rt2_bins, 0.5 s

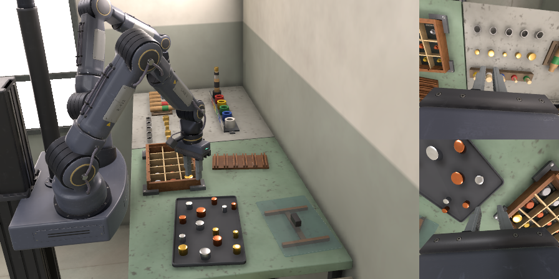R 391 -9 100, 0 0 -100, -71 70 0, 32. L 324 517 185, 0 0 -100, 0 100 0, 14. Base. Camera 291 -1314 840, 11 90 -43, 99 -13 -3

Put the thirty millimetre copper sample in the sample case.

0 134 60 101 128 128 128 181 128 128 128 128 128 128 222 128 128 128
